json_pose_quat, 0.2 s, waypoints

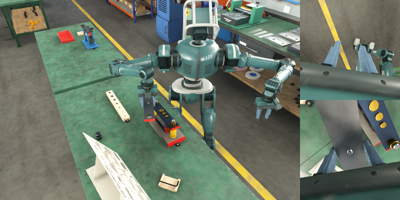R 399 -301 233, -1 0 -100, -11 99 0, 56. L 401 349 150, 0 0 -100, 3 -100 0, 40. Base. Camera 1452 -200 1067, -79 -7 -61, -6 100 -4
{"right": {"position": [0.399, -0.301, 0.233], "rotation": [0.003, 0.056, -0.998, 0.000], "gripper": 0.056}, "left": {"position": [0.401, 0.349, 0.150], "rotation": [0.001, 1.000, 0.017, 0.000], "gripper": 0.040}, "base": [0.000, 0.000, 0.000]}

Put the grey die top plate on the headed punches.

{"right": {"position": [0.399, -0.294, 0.212], "rotation": [0.003, 0.207, -0.978, -0.001], "gripper": 0.046}, "left": {"position": [0.400, 0.350, 0.150]}}
